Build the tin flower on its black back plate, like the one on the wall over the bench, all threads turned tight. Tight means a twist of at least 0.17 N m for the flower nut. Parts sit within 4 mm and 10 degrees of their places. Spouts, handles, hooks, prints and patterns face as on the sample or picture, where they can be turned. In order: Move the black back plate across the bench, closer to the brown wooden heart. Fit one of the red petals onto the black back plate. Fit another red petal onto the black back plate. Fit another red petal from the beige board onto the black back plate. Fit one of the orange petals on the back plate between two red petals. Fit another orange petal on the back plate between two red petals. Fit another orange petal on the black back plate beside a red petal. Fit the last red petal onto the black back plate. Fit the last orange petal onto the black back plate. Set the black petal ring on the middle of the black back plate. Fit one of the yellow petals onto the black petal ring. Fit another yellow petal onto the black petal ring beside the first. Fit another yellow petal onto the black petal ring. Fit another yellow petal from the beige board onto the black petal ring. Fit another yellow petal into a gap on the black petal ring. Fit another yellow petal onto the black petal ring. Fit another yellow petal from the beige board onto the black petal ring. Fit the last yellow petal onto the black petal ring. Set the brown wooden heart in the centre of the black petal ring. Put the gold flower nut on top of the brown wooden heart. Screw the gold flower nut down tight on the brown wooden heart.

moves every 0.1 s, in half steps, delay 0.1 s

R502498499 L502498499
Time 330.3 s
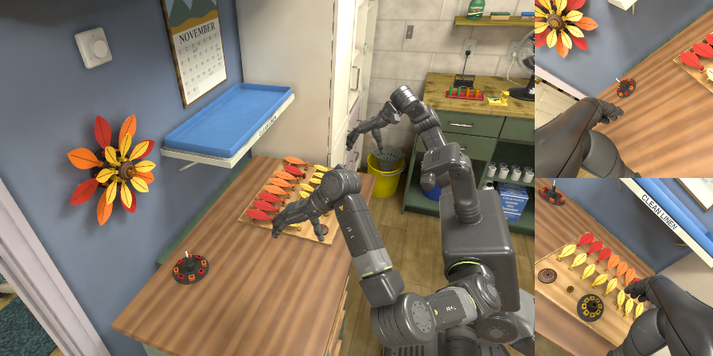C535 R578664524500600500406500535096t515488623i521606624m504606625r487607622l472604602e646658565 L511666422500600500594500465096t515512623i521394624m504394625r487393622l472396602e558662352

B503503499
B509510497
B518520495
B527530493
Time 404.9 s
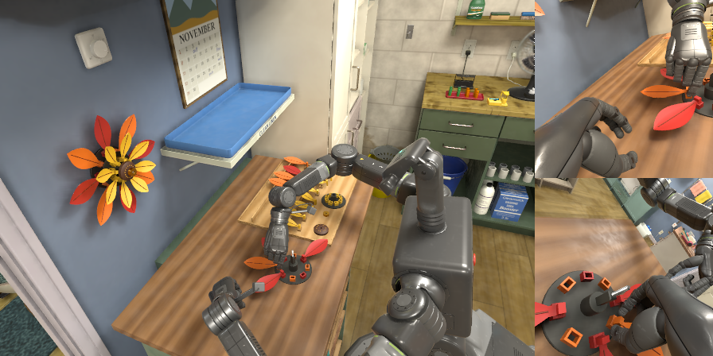C535 R495723446484599497494496400007t517531625i516562626m507545563r490543557l478541551e559673523 L465715407523593530546517413027t515474624i524432626m506433625r490460566l479461560e511699315

Rt499500500m500500505r500499505l500500504
Ri499500500m500500503r500500504l500500502
R501488502t499500500m500500502l500500502
R501474502r500500502e502482499
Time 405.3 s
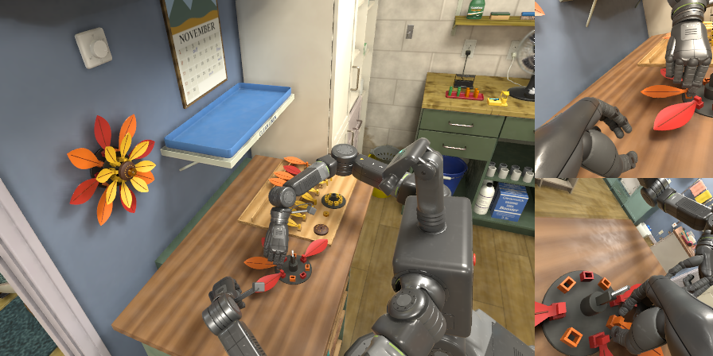C535 R495723446484599497494496400007t516530625i516563626m507544570r490540563l478540556e559673523 L465715407523593530546517413027t515474624i524432626m506433625r490460566l479461560e511699315

R506462518i500501500m500500502r500500502
R512462546502502499500m500500502l500500501
R516468578500506497500t500499500m500500502
R519478601499508496500m499500502l501500501e551496544
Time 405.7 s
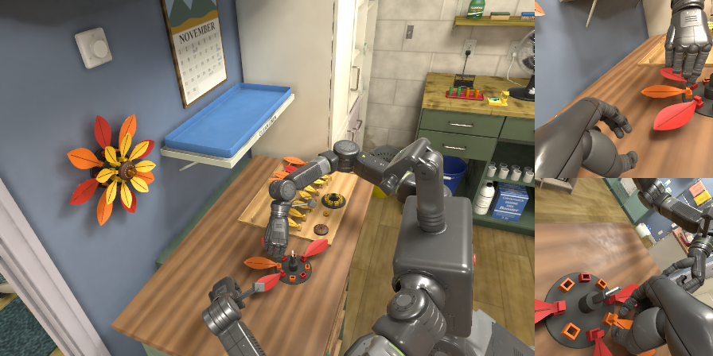C535 R495717451485599497493496400008t515531625i515563626m507543572r490540566l478540558e562669525 L465715407523592530546517413027t515474624i524432626m506433625r490460566l479461560e511699315

R519486616501510494500
R520488623502512493500m500500501
R523492623502514493500l500499501
R523494620501512494500e551502532
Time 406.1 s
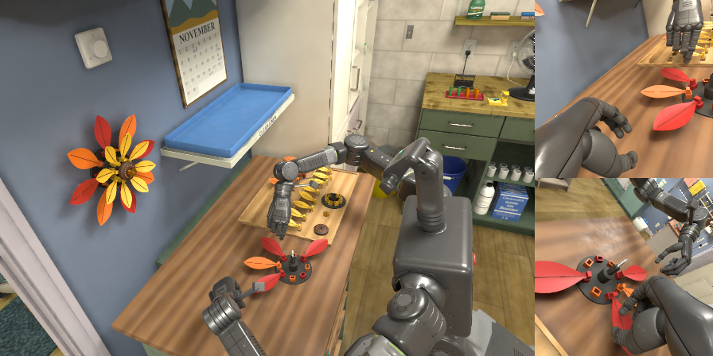C535 R499713474488599498486497401009t515530625i515564626m506543574r490540566l479540559e573669534 L465715407523593530546517413027t515474624i524432626m506433625r490460566l479461560e511699315

R521494622501512494500e548500527
R523494623501512494500e541500522
R521496622502512493500e535502516
R523494623502514493500e530500513
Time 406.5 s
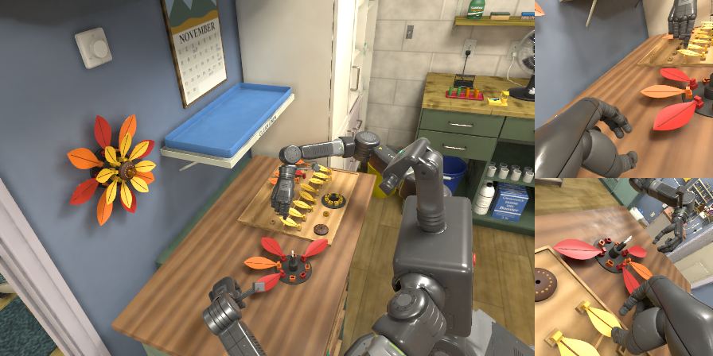C535 R503713499492600500477498403009t515530625i515564626m506543574r490540566l479539560e584670540 L465715407523593530546517413027t515474624i524432626m506433625r490460566l479461560e511699315

R521496622500514493500e522502509
R521496622500512493500e514502505
R521498622501512494500e500502503
R521496617502512493500e493500498
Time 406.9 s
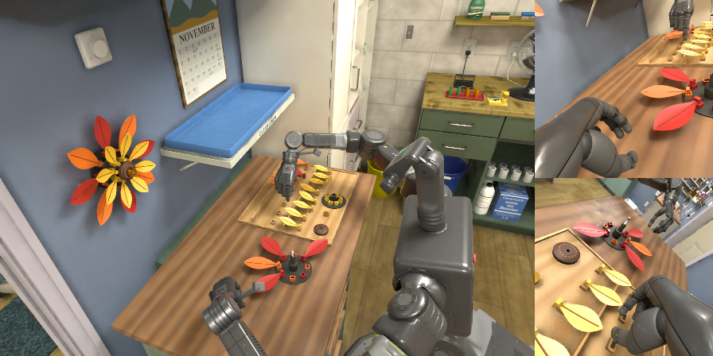C535 R508712525497600500468499405009t515530625i515564626m506543574r490540566l479539560e590670543 L465715407523593530546517413027t515474624i524432626m506433625r490460566l479461560e511699315

R520498610501510494500e482500493
R518504597502508496500e474502489
R512510573e473504488
R508516544502502499500
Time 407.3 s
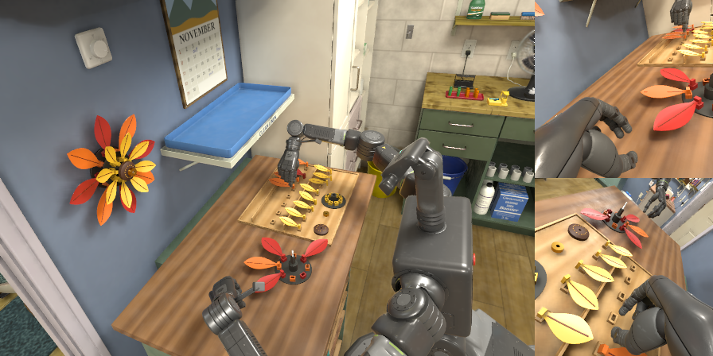C535 R512712548500600500460500408009t515530625i515564626m506543574r490540566l479539560e588671542 L465715407523593530546517413027t515474624i524432626m506433625r490460566l479461560e511699315

R505518524
hold
hold
hold
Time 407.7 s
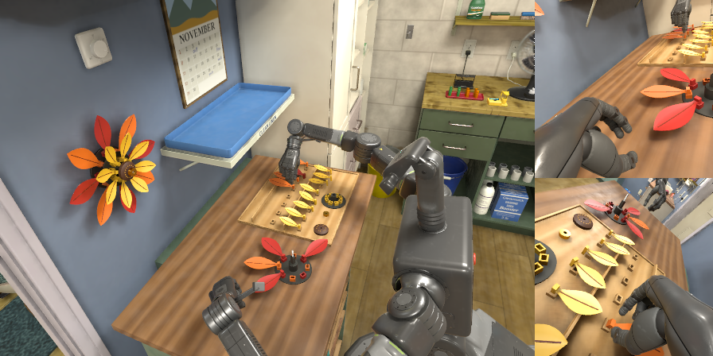C535 R513716555501600500460501409009t515530625i515564626m506543574r490540566l479539560e585672541 L465715407523593530546517413027t515474624i524432626m506433625r490460566l479461560e511699315

hold
hold
R502498496
hold
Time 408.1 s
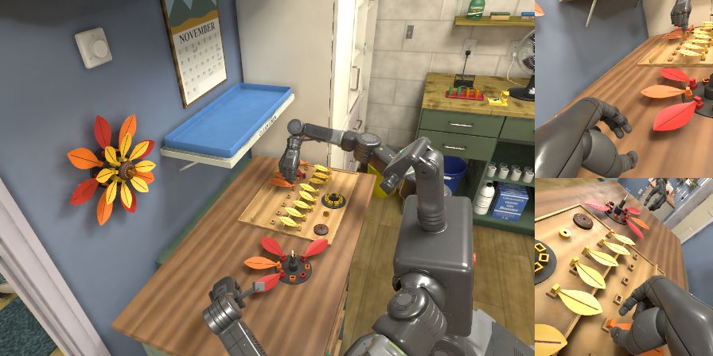C535 R513715555501600500460501409009t515530625i515564626m506543574r490540566l479539560e585672541 L465715407523593530546517413027t515474624i524432626m506433625r490460566l479461560e511699315

hold
hold
R502506499
R502516499
R503524500
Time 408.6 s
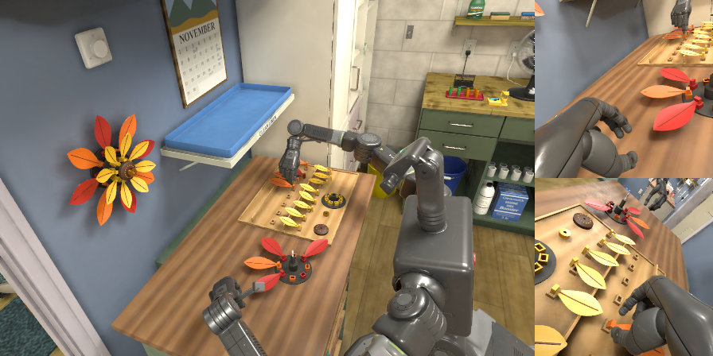C535 R513716554501600501460501409009t515530625i515564626m506543574r490540566l479539560e585672541 L465715407523593530546517413027t515474624i524432626m506433625r490460566l479461560e511699315

R504524499
R503518498
R502512499
hold
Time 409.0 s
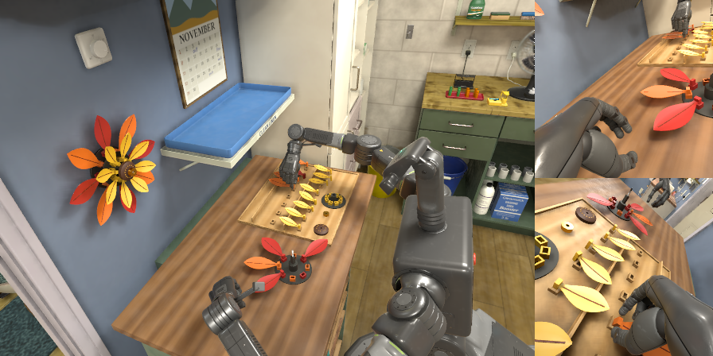C535 R513721554501600500460501409009t515530625i515564626m506543574r490540566l479539560e586675541 L465715407523593530546517413027t515474624i524432626m506433625r490460566l479461560e511699315

R502500499
hold
Rt500506500i501494500
hold
Rt500506500i501493500
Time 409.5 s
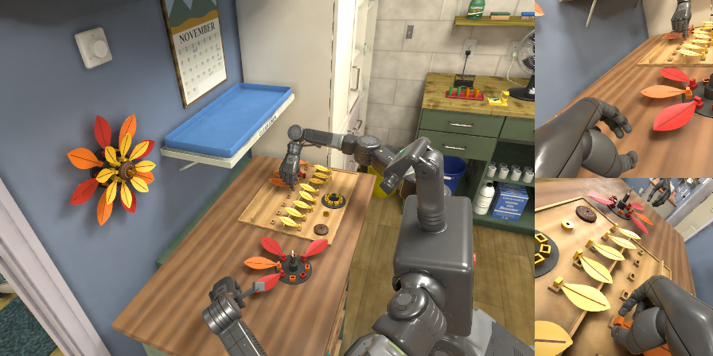C535 R513722554501600500460501409004t515533625i516561626m506543574r490540566l479539560e586675541 L465715407523593530546517413027t515474624i524432626m506433625r490460566l479461560e511699315

Rt500506500i500493500
Rt500504498i500495498
Rt501509496i502490495m500500498r500500498l500501498
Rt502515494i503485493m500500497r500500497l501500497
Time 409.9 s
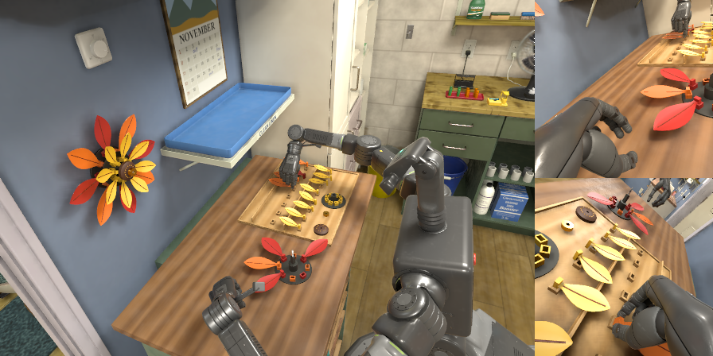C535 R513722554501600500460501409001t515535625i516558626m506543574r490540566l479539560e586675541 L465715407523593530546517413027t515474624i524432626m506433625r490460566l479461560e511699315

Rm500500497r500500497l501501497
Ri502486495m500500497r500500497l501501497
Rm500500497r500500497
Rm500500497r500500497l500500498
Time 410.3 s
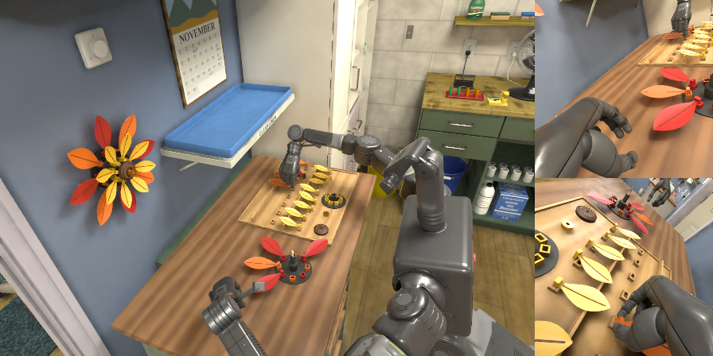C535 R513722554501600500460501409000t515536624i516557625m507543570r490540562l479540556e586675541 L465715407523593530546517413027t515474624i524432626m506433625r490460566l479461560e511699315

hold
Rm500500497r500501497l500500498
R502496499
R502482499m500500497r500501498l500501498
R502464496501502502500
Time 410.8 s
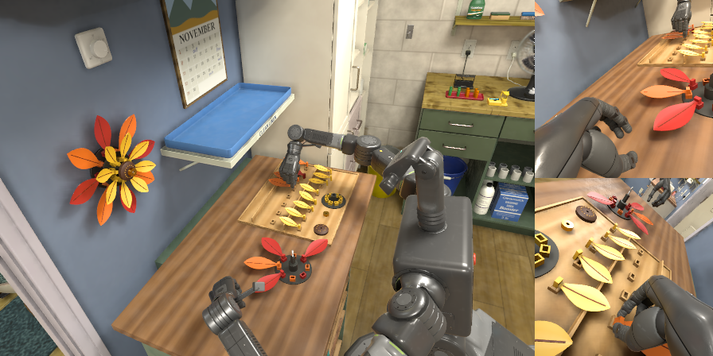C535 R513722554501600500460501409000t515536624i516557625m507544566r490541558l479540553e586675541 L465715407523593530546517413027t515474624i524432626m506433625r490460566l479461560e511699315

R501444482501506502500m500501498r499501498
R501436464501512502500e530470510
R499442436501522502500m500501498r499501499l500501499e552474516
R497460410502534503500e567482520
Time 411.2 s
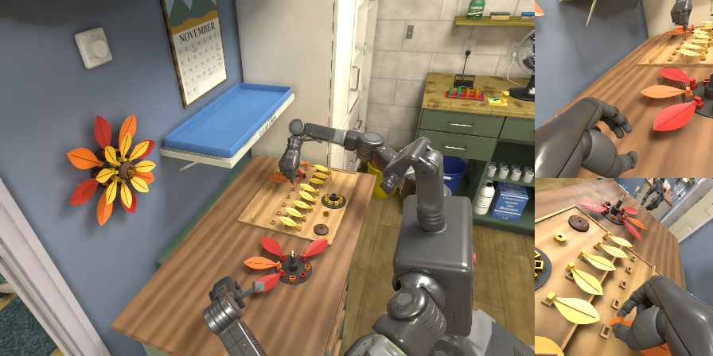C535 R513712551500600501456501410000t515536624i516557625m507544564r490542556l478541552e589671543 L465715407523593530546517413027t515474624i524432626m506433625r490460566l479461560e511699315

R497476392501542504500e563488518
R497488387501544504500e554490512
R497498382501544504500e540490507
R496502385501544504500e521484502
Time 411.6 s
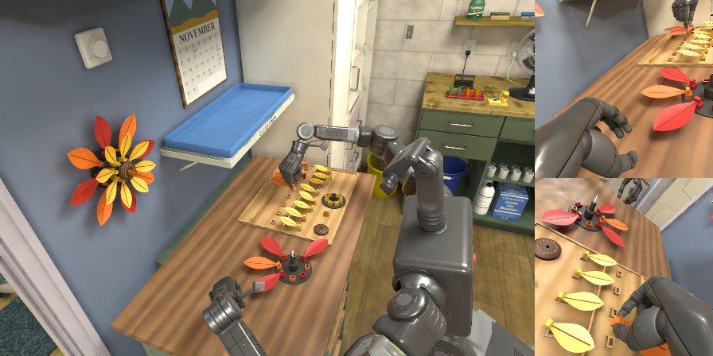C535 R512707531499600503433502426000t515536624i516557625m507545563r489542556l478542551e602667546 L465715407523593530546517413027t515474624i524432626m506433625r490460566l479461560e511699315

R495504386501546504500e502476496
R495504384502546503500e487470492
R495506384502544503500e464464485
R495506386502544503500
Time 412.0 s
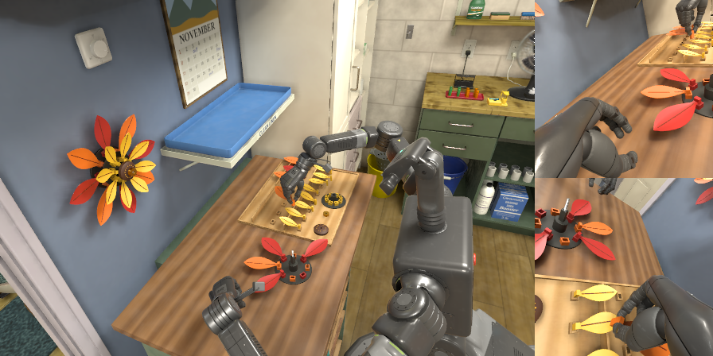C535 R510708507498600506413501451000t515536624i516557625m507545563r489542556l478542551e604663546 L465715407523593530546517413027t515474624i524432626m506433625r490460566l479461560e511699315

R495506386502546503500
R496506385504546502500
R496506388504546502500e398454441
R494508389502546503500e391454425
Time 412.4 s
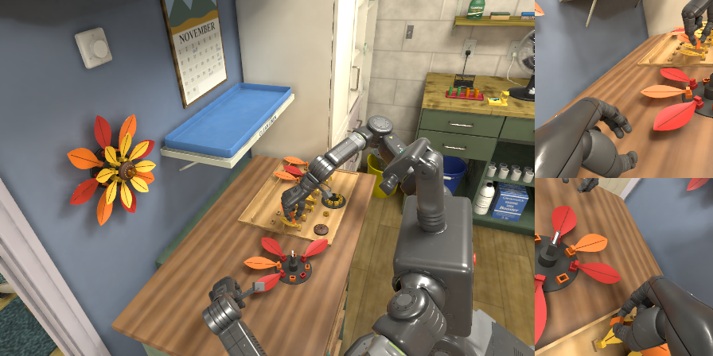C535 R509710483499600510402501480000t515536624i516557625m507545563r489542556l478542551e590654539 L465715407523593530546517413027t515474624i524432626m506433625r490460566l479461560e511699315

R495512396501538502500e395466417
R497514412501526502500e412482423
R498518437500516500500e438494444
R500518463500508500500
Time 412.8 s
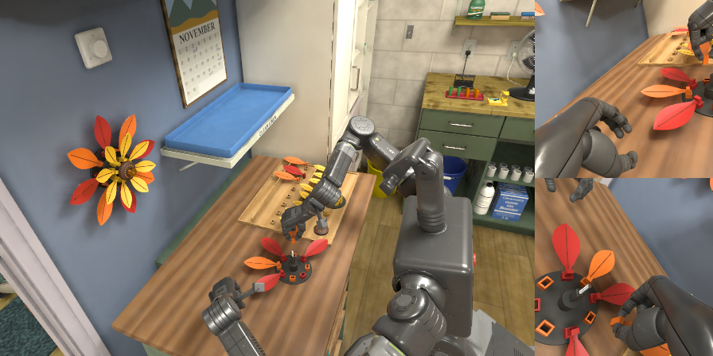C535 R508713462500599512400500506000t515536624i516557625m507545563r489542556l478542551e569647524 L465716407523593530546517413027t515474624i524432626m506433625r490460566l479461560e511699315

R502514483
hold
R503498500
hold
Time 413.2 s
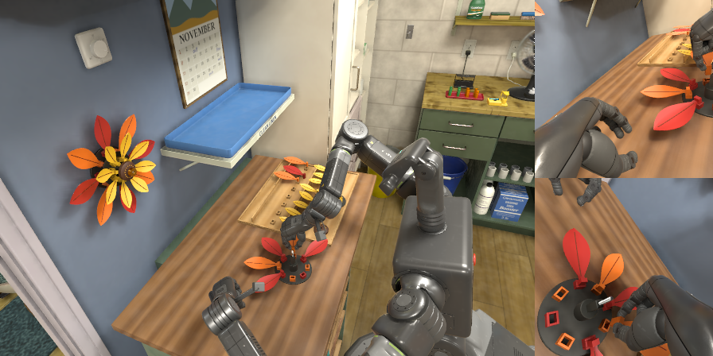C535 R507715457501599512400500510000t515536624i516557625m507545563r489542556l478542551e564647519 L465715407523593530546517413027t515474624i524432626m506433625r490460566l479461560e511699315

hold
hold
R501498502
R502498503
hold
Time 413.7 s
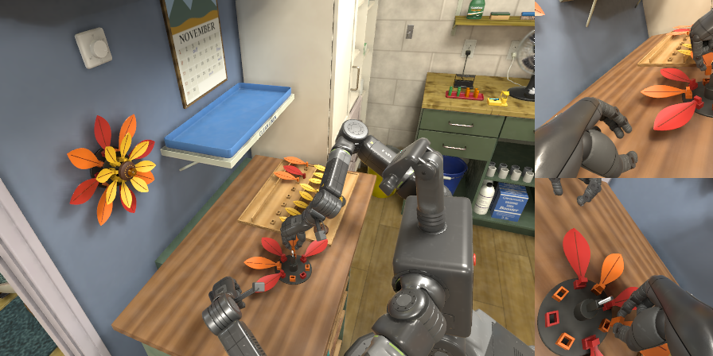C535 R507716457501599512400500509000t515536624i516557625m507545563r489542556l478542551e564647519 L465715407523593530546517413027t515474624i524432626m506433625r490460566l479461560e511699315

hold
hold
R503500500
R503504500501504502500
R504508502500504503500
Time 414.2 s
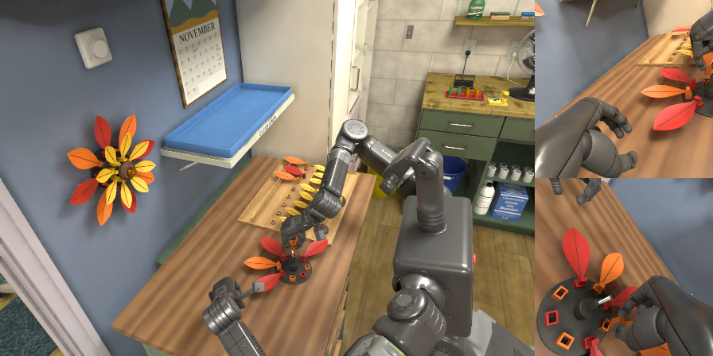C535 R507716457501599512400500510000t515536624i516557625m507545563r489542556l478542551e564647519 L465715407523593530546517413027t515474624i524432626m506433625r490460566l479461560e511699315

R503510500500504503500
R504510502498504501500
R503508500
R503508500
